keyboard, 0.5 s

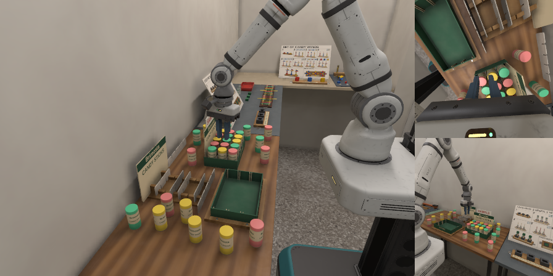R 44 409 821, 0 100 0, -82 0 57, 20. Base. Camera 569, -2 45 89, 100 4 0

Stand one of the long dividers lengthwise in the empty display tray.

> a41 f45 s58 q17
